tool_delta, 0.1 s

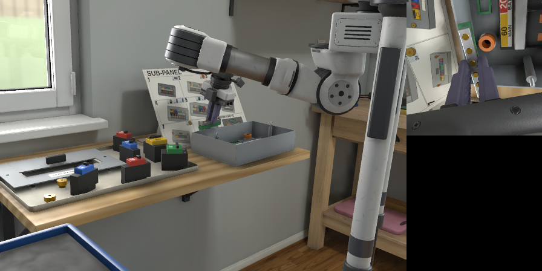R 38 292 1391, -18 97 19, 72 26 -64, 11. Base. Camera 407, 1 24 97, 100 -4 0

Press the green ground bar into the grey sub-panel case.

R560505504482498505489 B500500500
